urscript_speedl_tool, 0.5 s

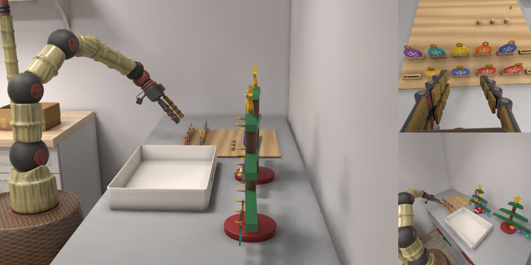R -112 459 1961, 64 76 -7, -11 0 -99, 56. Base. Camera 1410, -1 26 97, 100 3 0

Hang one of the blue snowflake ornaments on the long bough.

speedl(in_tool([-0.007, -0.017, 0.001, 0.00, 0.00, 0.00]), a=5)
rq_move(146)
set_base([0.000, 0.000, 0.000])
